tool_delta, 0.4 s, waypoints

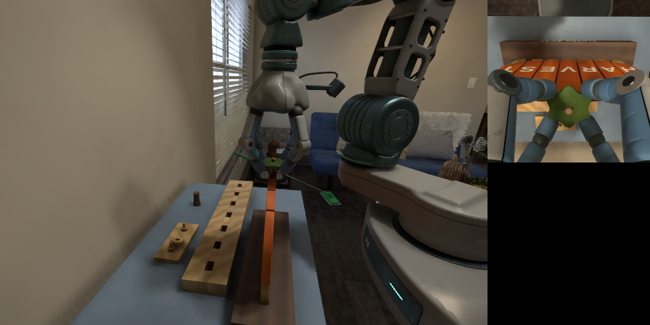R 58 148 422, 0 100 0, -80 0 -60, 44, tips 0 -31 156, 32 0 156, 0 31 156, -31 0 156. Base. Camera 405, 1 34 94, 100 -1 0

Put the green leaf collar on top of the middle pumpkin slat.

R500500510500500500485t500521490i465502480m501465480r534502481 B500500500
